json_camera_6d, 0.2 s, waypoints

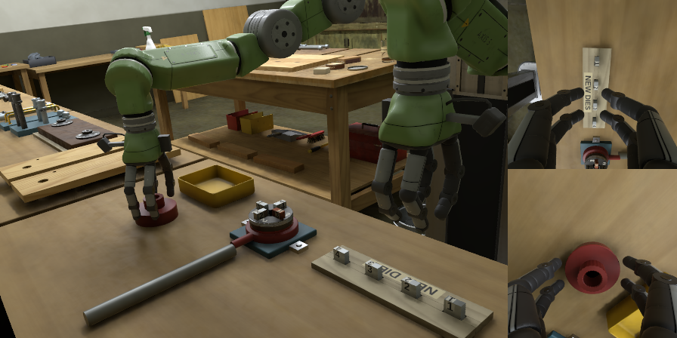R -199 64 924, 9 94 34, 11 -35 93, 87, tips 18 -51 146, 18 52 147, -18 51 147, -18 -52 147. L 203 51 572, 10 94 34, -78 28 -55, 24, tips 18 20 147, 18 -20 147, -18 -20 147, -18 20 146. Base. Camera 389, -10 -94 -34
{"right": {"position": [-0.199, 0.064, 0.924], "rotation": [-0.989, 0.049, 0.140, 0.114, -0.347, 0.931], "gripper": 0.087, "thumb": [0.018, -0.051, 0.146], "index": [0.018, 0.052, 0.147], "middle": [-0.018, 0.051, 0.147], "ring": [-0.018, -0.052, 0.147]}, "left": {"position": [0.203, 0.051, 0.572], "rotation": [0.615, 0.208, -0.761, -0.782, 0.284, -0.555], "gripper": 0.024, "thumb": [0.018, 0.020, 0.147], "index": [0.018, -0.020, 0.147], "middle": [-0.018, -0.020, 0.147], "ring": [-0.018, 0.020, 0.146]}, "base": [0.000, 0.000, 0.000]}

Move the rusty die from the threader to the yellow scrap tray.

{"right": {"position": [-0.199, 0.026, 0.907], "rotation": [-0.973, 0.016, 0.229, 0.208, -0.351, 0.913], "gripper": 0.067, "thumb": [0.018, -0.040, 0.146], "index": [0.018, 0.040, 0.147], "middle": [-0.018, 0.039, 0.147], "ring": [-0.018, -0.041, 0.147]}, "left": {"position": [0.203, 0.050, 0.572], "rotation": [0.615, 0.210, -0.760, -0.782, 0.283, -0.555], "gripper": 0.024, "thumb": [0.018, 0.020, 0.147], "index": [0.018, -0.020, 0.147], "middle": [-0.018, -0.020, 0.147], "ring": [-0.018, 0.020, 0.147]}, "base": [0.000, 0.000, 0.000]}
